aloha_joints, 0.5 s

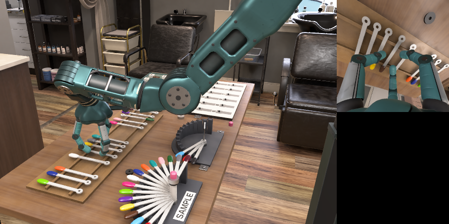R joints 0 33 68 -41 -106 -89, 543 -73 941, -1 0 -100, 20 98 0, 38, tips 0 -27 152, 23 14 152, -24 14 153. Torso joints 790. Base. Camera 208 641 1401, 16 -90 -42, -98 -18 0
[0.006, 0.575, 1.183, -0.718, -1.844, -1.547, 0.26, 0.000, -0.027, 0.152, 0.023, 0.014, 0.152, -0.024, 0.014, 0.153, 0.790, 0.000, 0.000, 0.000]

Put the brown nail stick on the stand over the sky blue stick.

[0.006, 0.570, 1.118, -0.706, -1.791, -1.500, 0.08, 0.000, -0.013, 0.150, 0.011, 0.006, 0.150, -0.009, 0.005, 0.150, 0.790, 0.000, 0.000, 0.000]
